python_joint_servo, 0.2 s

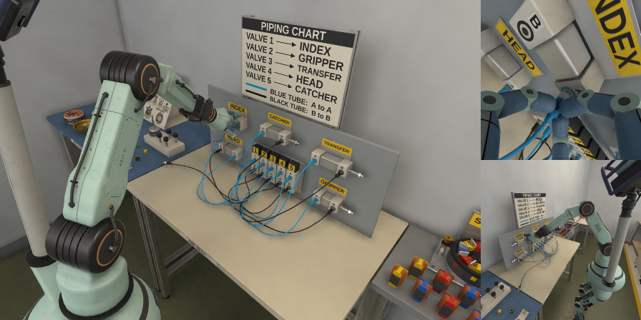R joints -25 26 97 93 -23 -17, 652 211 235, 79 -3 -62, 27 -88 39, 8, tips 0 -15 131, 7 4 129, -12 6 132. Torso joints 288. Base. Camera -125 -561 799, 61 58 -55, 69 -72 0
arm.servo_j([-0.444, 0.458, 1.691, 1.619, -0.407, -0.304])
arm.gripper.move(0.008)
arm.move_thumb(0.000, -0.015, 0.131)
arm.move_index(0.007, 0.004, 0.129)
arm.move_middle(-0.012, 0.006, 0.132)
torso.move(0.288)
base.move(0.000, 0.000, 0.000)

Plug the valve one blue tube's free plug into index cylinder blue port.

arm.servo_j([-0.444, 0.460, 1.687, 1.619, -0.408, -0.305])
arm.gripper.move(0.000)
arm.move_thumb(0.000, -0.014, 0.130)
arm.move_index(0.006, 0.004, 0.129)
arm.move_middle(-0.010, 0.005, 0.131)
